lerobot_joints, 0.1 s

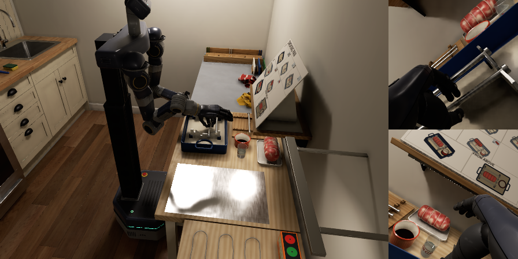R joints -31 14 59 126 30 -80 -25, 482 -236 222, 47 21 -85, 87 3 49, 96, tips 15 -12 123, 21 106 124, 4 106 125, -13 107 122, -28 104 102. L joints 5 -4 -51 102 -46 -61 52, 430 -2 34, 34 2 -94, -94 3 -34, 19, tips 15 -30 124, 23 -64 125, 6 -64 125, -10 -40 66, -21 -39 59. Torso joints 659. Base. Camera 455 -1374 961, -7 82 -57, 100 9 1
{"right_j1.pos": -30.9, "right_j2.pos": 14.3, "right_j3.pos": 59.3, "right_j4.pos": 125.9, "right_j5.pos": 30.0, "right_j6.pos": -79.9, "right_j7.pos": -25.0, "right_grip.pos": 100, "right_thumb_x.pos": 14.9, "right_thumb_y.pos": -12.1, "right_thumb_z.pos": 123.1, "right_index_x.pos": 21.1, "right_index_y.pos": 105.7, "right_index_z.pos": 124.2, "right_middle_x.pos": 4.0, "right_middle_y.pos": 106.3, "right_middle_z.pos": 125.3, "right_ring_x.pos": -12.5, "right_ring_y.pos": 106.7, "right_ring_z.pos": 121.6, "right_little_x.pos": -28.1, "right_little_y.pos": 104.4, "right_little_z.pos": 102.2, "left_j1.pos": 4.6, "left_j2.pos": -3.6, "left_j3.pos": -51.2, "left_j4.pos": 102.0, "left_j5.pos": -46.3, "left_j6.pos": -61.0, "left_j7.pos": 51.7, "left_grip.pos": 19, "left_thumb_x.pos": 14.9, "left_thumb_y.pos": -30.2, "left_thumb_z.pos": 123.9, "left_index_x.pos": 23.3, "left_index_y.pos": -63.8, "left_index_z.pos": 125.1, "left_middle_x.pos": 6.5, "left_middle_y.pos": -64.0, "left_middle_z.pos": 125.1, "left_ring_x.pos": -9.8, "left_ring_y.pos": -40.1, "left_ring_z.pos": 66.1, "left_little_x.pos": -21.2, "left_little_y.pos": -39.4, "left_little_z.pos": 59.0, "t1.pos": 658.7, "forward.pos": 0.0, "left.pos": 0.0, "turn_left.pos": 0.0}

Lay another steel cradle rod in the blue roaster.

{"right_j1.pos": -30.9, "right_j2.pos": 14.3, "right_j3.pos": 59.3, "right_j4.pos": 125.9, "right_j5.pos": 30.0, "right_j6.pos": -79.9, "right_j7.pos": -25.0, "right_grip.pos": 100, "right_thumb_x.pos": 14.9, "right_thumb_y.pos": -12.0, "right_thumb_z.pos": 123.1, "right_index_x.pos": 21.1, "right_index_y.pos": 105.6, "right_index_z.pos": 124.3, "right_middle_x.pos": 3.9, "right_middle_y.pos": 106.3, "right_middle_z.pos": 125.3, "right_ring_x.pos": -12.6, "right_ring_y.pos": 106.7, "right_ring_z.pos": 121.6, "right_little_x.pos": -28.2, "right_little_y.pos": 104.3, "right_little_z.pos": 102.2, "left_j1.pos": 3.7, "left_j2.pos": -2.3, "left_j3.pos": -52.1, "left_j4.pos": 106.4, "left_j5.pos": -44.5, "left_j6.pos": -65.9, "left_j7.pos": 49.1, "left_grip.pos": 19, "left_thumb_x.pos": 15.0, "left_thumb_y.pos": -30.0, "left_thumb_z.pos": 123.9, "left_index_x.pos": 23.2, "left_index_y.pos": -63.5, "left_index_z.pos": 125.1, "left_middle_x.pos": 6.5, "left_middle_y.pos": -63.9, "left_middle_z.pos": 125.5, "left_ring_x.pos": -9.9, "left_ring_y.pos": -40.1, "left_ring_z.pos": 66.2, "left_little_x.pos": -20.8, "left_little_y.pos": -39.5, "left_little_z.pos": 59.3, "t1.pos": 658.7, "forward.pos": 0.0, "left.pos": -0.1, "turn_left.pos": 0.0}
